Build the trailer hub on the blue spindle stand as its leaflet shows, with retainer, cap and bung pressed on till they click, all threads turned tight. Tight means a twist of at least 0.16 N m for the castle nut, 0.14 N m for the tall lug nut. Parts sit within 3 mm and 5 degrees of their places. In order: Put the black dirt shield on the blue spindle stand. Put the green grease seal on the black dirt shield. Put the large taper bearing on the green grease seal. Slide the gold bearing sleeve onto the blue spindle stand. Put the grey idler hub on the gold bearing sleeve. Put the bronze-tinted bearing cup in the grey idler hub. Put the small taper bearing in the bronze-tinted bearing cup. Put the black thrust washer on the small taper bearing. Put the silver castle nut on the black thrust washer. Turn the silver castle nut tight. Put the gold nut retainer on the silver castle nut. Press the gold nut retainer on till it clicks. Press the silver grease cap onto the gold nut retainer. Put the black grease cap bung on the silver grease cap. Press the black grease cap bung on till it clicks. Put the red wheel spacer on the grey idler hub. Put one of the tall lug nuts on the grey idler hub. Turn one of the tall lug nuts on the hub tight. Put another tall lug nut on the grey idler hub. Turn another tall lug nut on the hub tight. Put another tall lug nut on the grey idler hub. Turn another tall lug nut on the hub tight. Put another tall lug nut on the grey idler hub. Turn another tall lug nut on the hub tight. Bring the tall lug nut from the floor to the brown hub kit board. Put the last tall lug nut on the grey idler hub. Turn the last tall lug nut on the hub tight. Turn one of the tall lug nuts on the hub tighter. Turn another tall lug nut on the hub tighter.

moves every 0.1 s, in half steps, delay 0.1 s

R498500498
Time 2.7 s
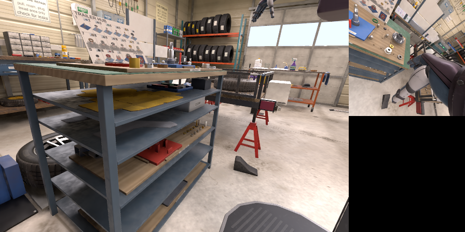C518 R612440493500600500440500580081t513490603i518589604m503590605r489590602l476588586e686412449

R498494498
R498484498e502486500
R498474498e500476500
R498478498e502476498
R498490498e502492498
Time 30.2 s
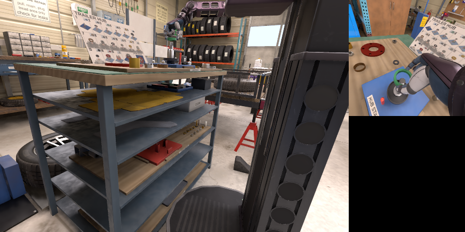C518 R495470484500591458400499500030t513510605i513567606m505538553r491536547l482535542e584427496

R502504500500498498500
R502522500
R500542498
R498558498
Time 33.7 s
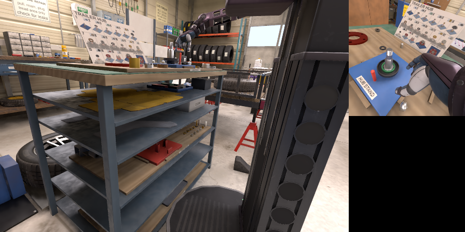C518 R514483502487591460405500531038t513505604i513574606m505537562r491534555l482533550e601426488

R584514575500542500500e555504465
R582514575500540500500
R582514575500542500500
R582516575500542500500
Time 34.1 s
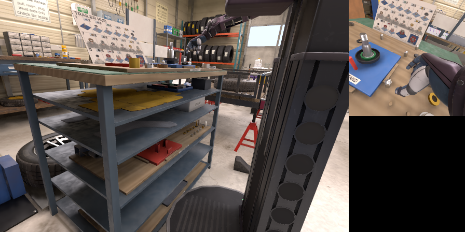C518 R528485515477590464415500553038t513505604i512574606m505537562r491534555l482533550e609426483

R582516575500542498500
R580514575500542498500
R582514575502542498500
R582514575502542500500
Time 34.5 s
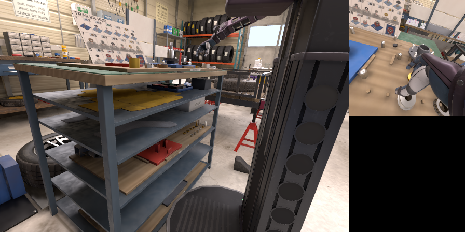C518 R544488529468590471433500574038t513505604i512574606m505537562r491534555l482533550e614426478

R582514575502542500500
R580514575500542500500
R579514572500542498500
R565512561500536498500
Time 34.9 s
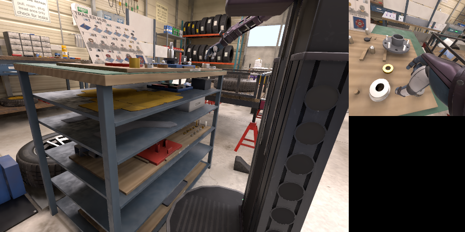C518 R560491544461590481455500589038t513505604i512574606m505537562r491534555l482533550e616428476

R548508545500526498500
R527504526500516500500
hold
R500500502
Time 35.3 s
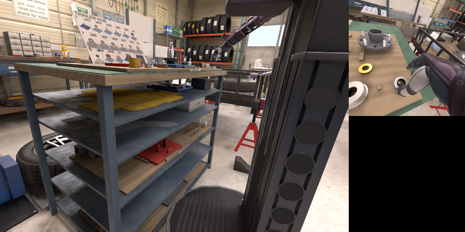C518 R568492552459590487470500595038t513505604i512574606m505537562r491534555l482533550e615430477

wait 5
R497498497
hold
hold
R497522497502500498500
R495544497502498498500
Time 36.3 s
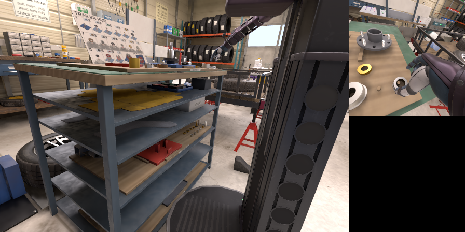C518 R568492552459590487470500596038t513505604i512574606m505537562r491534555l482533550e615430477

R495558497500498498500
R497552497
R498534498
hold
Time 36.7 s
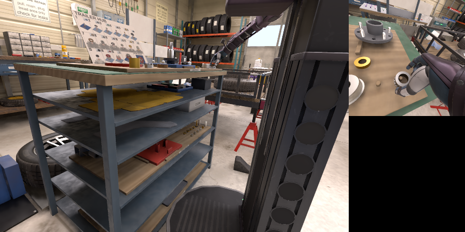C518 R568502552460591487470500595038t513505604i512574606m505537562r491534555l482533550e614435478

hold
Rt500505500i500496500
hold
Rt500505500
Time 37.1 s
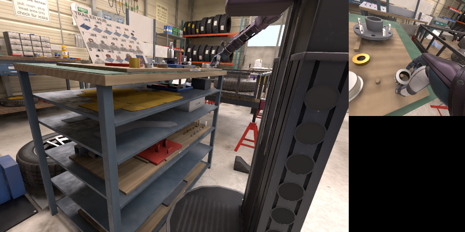C518 R568504552460591488470500595034t513507604i513572606m505537562r491534555l482533550e613437478

Rt500504500i500496500
Rt500504500i500496500
Ri500496500
Rt500499500i500495500
Rt499500500i500499500
Rt500506499i500494499m500500499r500500499
Rt501513498i501489498m500500497r500500498l501500498
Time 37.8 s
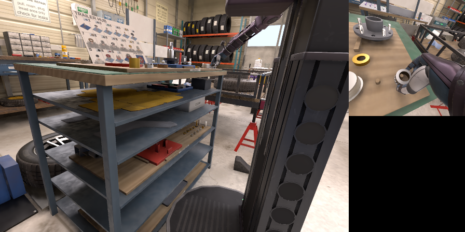C518 R568504552460591487470500595026t513512604i512565605m505537562r491534555l482533550e613436478

Rt501516497i501485497r500500497
Rt501515498m500500497
Rt501517497i502484497m500500497r500500498l501500498
Rr500500498
Rm500500497r500500498l500500498
hold
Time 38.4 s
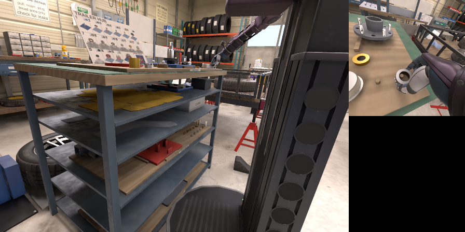C518 R568504552460591487470500595025t513513604i512565605m505537557r492533551l483533547e613436478

Rm500500498r500500498l500500498
Rm500500498r500500498
hold
hold
Rm500501499r500501499l500501499
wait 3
Rr500501499l500501499
R495494497
R486474487500494500500
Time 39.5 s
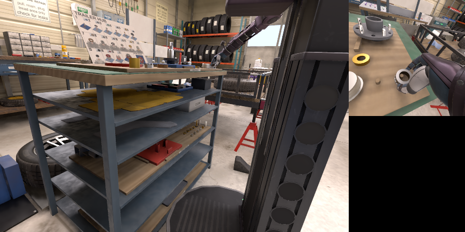C518 R568504552460591487470500595025t513513604i513565605m505538553r492535548l482534543e613436478

R471452473500486500500
R451444453500476500500r499501499
R432450436500466500500
R420458427500460500500
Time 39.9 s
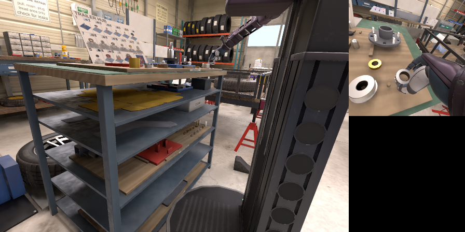C518 R562496546462591483460500592025t512513604i513565605m505538553r491535547l482535543e615432477

R418460425500456500500
R416460425500456500500
R416458425500458500500
R414458422498458500500
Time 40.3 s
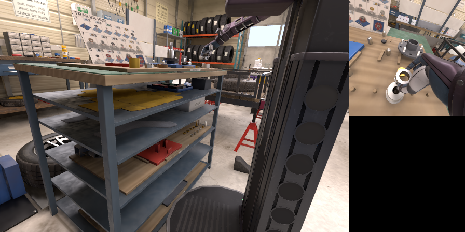C518 R547488532468591474436500577025t512513604i513565605m505538553r491536547l482535543e616428477

R416460423498458500500
R416460423500456502500
R416460425500458502500
R418460425500458500500
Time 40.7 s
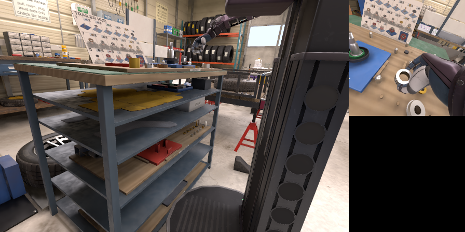C518 R532481518476591466418500557025t512513604i513565605m505538553r491536547l482535543e613425480

R416460423498458500500
R416460423498458500500
R416460423498458500500
R416460423500458500500
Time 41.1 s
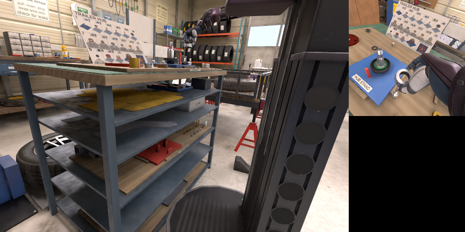C518 R517474504487591461405500532025t512513604i513565605m505538553r491536547l482535543e605424486

R416460423500458500500
R416462423500458502500
R422470426500460502500
R440502444500470500500
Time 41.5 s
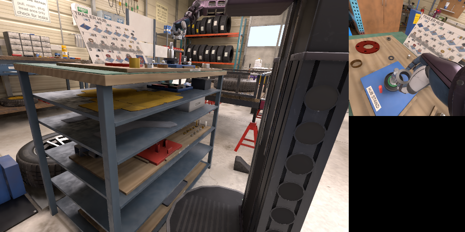C518 R501467489498591459400500505025t512513604i513565605m505538553r491536547l482535543e592425493

R464532466500482500500
R487536485
hold
R501502496500500500500
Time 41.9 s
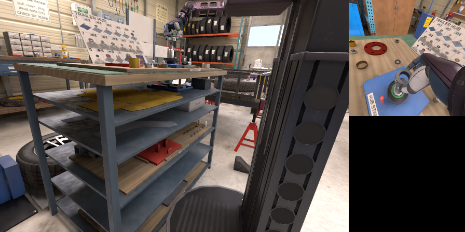C518 R495471484503591459400500494025t512513604i513565605m505538553r491536547l482535543e583426497

hold
hold
R500500500
R500504502
R500520500
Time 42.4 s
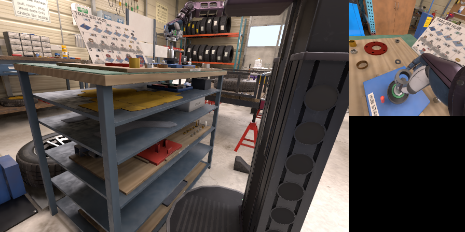C518 R495471484503591458400500494025t512513604i513565605m505538553r491536547l482535543e583426497

R500538498t502516497
R500550498
R500556498
R498556498
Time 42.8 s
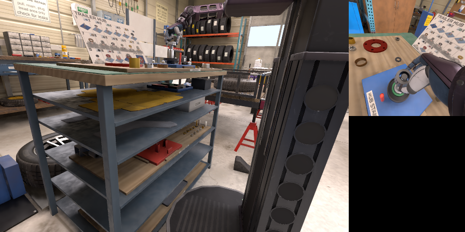C518 R495477484503591458400500494025t513513604i513565605m505538553r491536547l482535543e582427497

R498556498
R500552498
R498546498t501512498i501488498
R498530498t500504500i500496500
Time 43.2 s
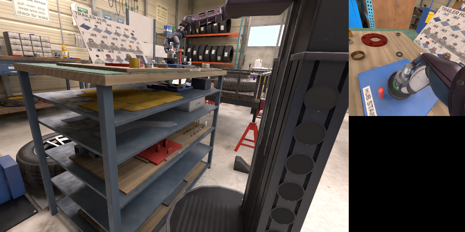C518 R495488484503591458400500494025t513513604i513564605m505538553r491536547l482535543e579428498

Rt500499500i500501500
Rt500497500i500503500
Rt500496500i500505500
R500500498t500494500i500507500m500499504r500500503l500500502
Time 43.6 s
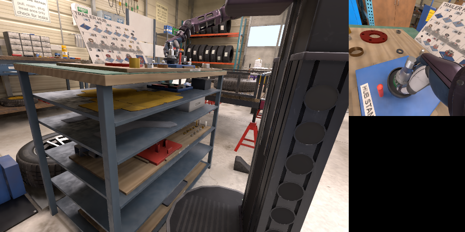C518 R495492484503591458400500494029t513510604i512567605m505538553r491536547l482535543e578429498

R500500498t500496500i500505500m500499506r500499503l500499502
Rm500499506r500498506l501498505
Rm500500505r500500504l500499503
Rr500500503l500500502
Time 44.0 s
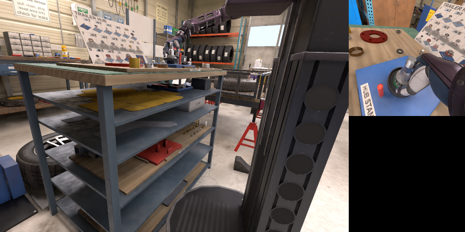C518 R495492484503591458400500494036t513506604i512573605m505537559r491534550l482533545e578429498

Rm500500502r500500502l500500501
Rl501500501
Rr500500502l501500501
Rl500500501
Rr500500501l500500501
Rl500500501
R501500496
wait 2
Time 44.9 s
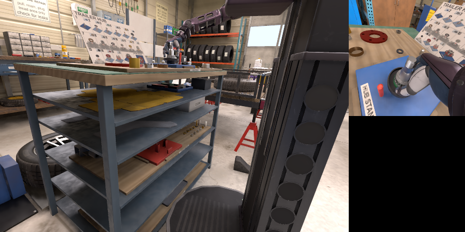C518 R495492484503591458400500494036t513506604i512573605m505536562r491534555l482533549e578429498

hold
R500498498m500500501
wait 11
R500468498
R499434496m500501500
R499402487
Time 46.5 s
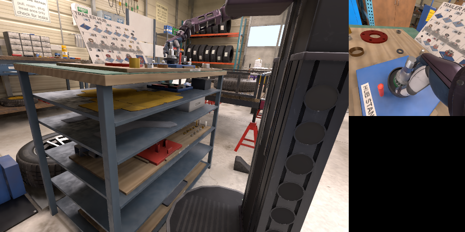C518 R495490484503591458400501494036t513506604i512573605m505536563r491534555l482533549e579428498

R493394474500498502500t500505500i501495500
R486416444500496500500m500499500
R474448411502492500500t500502500i500499500m500499500
R469484387502492500500t501513499i501488499m500499498r500500499
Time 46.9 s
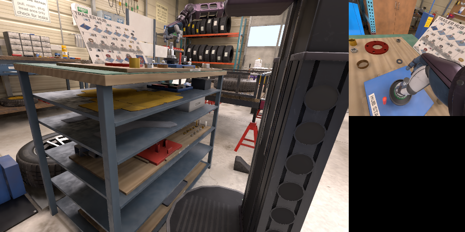C518 R495472479503591459400500493031t513509604i513569605m505537563r491534555l482533549e582426497

R467506380502492500500t500501500i500499500m500500499r500499500
R467522378502492500500t500512499i501489499m500500499r500500499
R467526380502490500500t499495500i499505500m500500501r500500501e420512511
R468528381502490500500e410512507
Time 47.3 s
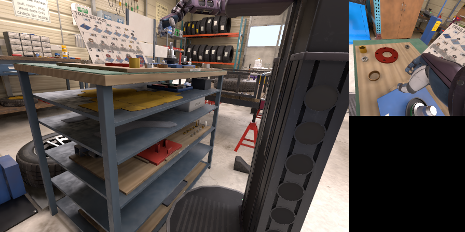C518 R488472458505592461401500488021t513516604i513563605m505536561r491534555l482533549e573428499

R468528381502492500500
R468528381502492500500
R468526383502492502500
R470528383503492503500
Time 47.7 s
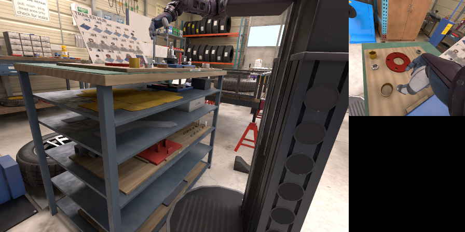C518 R482477436507592463402500482028t512511604i512567605m505536562r491534556l482533550e554431500

R470528381503492503500
R470528381502492500500e378536449
R468528383502492500500
R470528383504492501500
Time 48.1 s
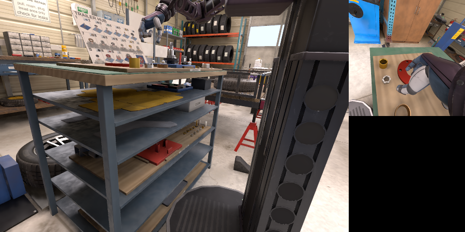C518 R476483414509593465403500476028t512511604i512567605m505536562r491534556l482533550e531438493

R471526387503492503500
R477522407502494502500
R484516433502496502500
R492508463
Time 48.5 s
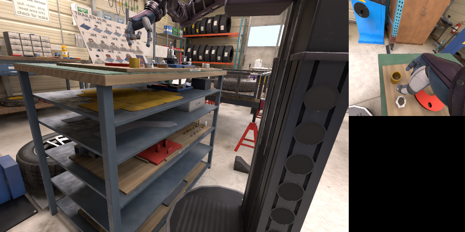C518 R471488394510594467404500471028t512511604i512567605m505536562r491534556l482533550e512445479

hold
hold
hold
hold
